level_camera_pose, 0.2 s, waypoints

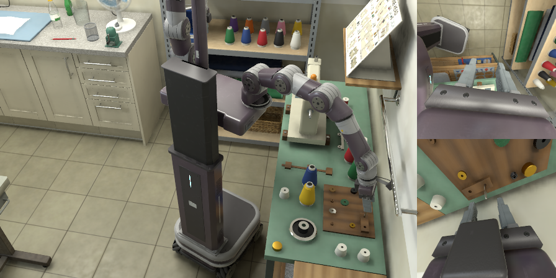R 574 1312 1041, 22 97 -11, 46 0 89, 47. L -67 993 1870, 5 99 13, 38 -14 92, 44. Base. Camera 1418, -3 67 74, 100 4 0
R644828510522597489546500589047 L483748717505599513538486592044 B500500500

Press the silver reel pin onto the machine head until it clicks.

R644828510523597489546500589047
